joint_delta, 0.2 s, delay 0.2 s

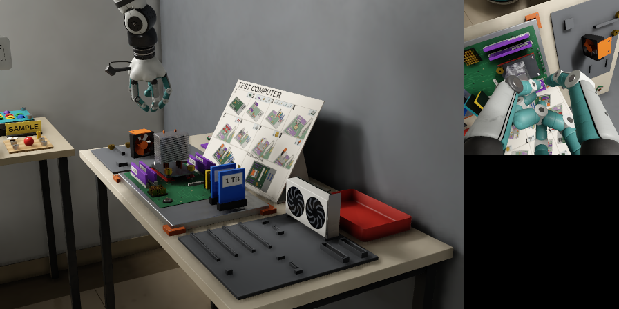R joints 20 35 118 34 25 -61, 534 -108 232, 18 18 -97, 96 17 21, 26, tips 0 -16 146, 25 -8 147, -13 -17 93, -16 21 147, -16 -5 147. Torso joints 862. Base. Camera -214 -1485 555, 58 76 -29, 80 -60 0

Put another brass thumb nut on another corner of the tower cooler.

R355472560509383846501t500500501i500500500m500500500r500500500l499500500 B500500500
